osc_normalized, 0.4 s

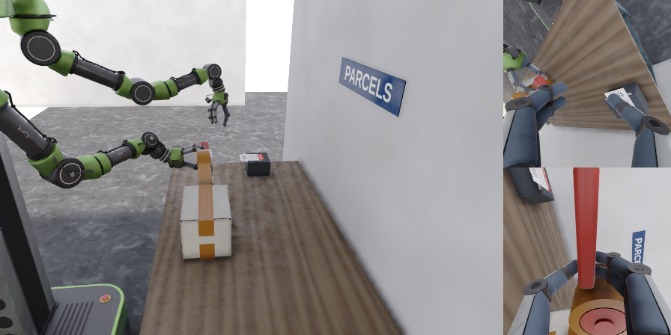R 643 175 176, 100 -3 2, -3 -9 100, 16, tips 0 -17 146, 12 17 146, -12 15 145. L 716 438 241, -8 -50 -86, 65 63 -42, 60, tips 0 39 145, 12 -38 147, -12 -38 147. Base. Camera 651 -1118 744, 13 89 -43, 99 -13 3

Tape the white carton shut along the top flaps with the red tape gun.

[0.000, -0.002, -0.038, 0.000, 0.000, 0.000, 0.98, 0.000, 0.000, 0.000, 0.000, 0.000, 0.000, 0.000, 0.013, 0.015, 0.000, 0.000, 0.000, 0.000, 0.000, 0.000, 0.05, 0.000, 0.000, 0.000, 0.000, 0.000, 0.000, 0.000, 0.000, 0.000, 0.000, 0.000, 0.000]
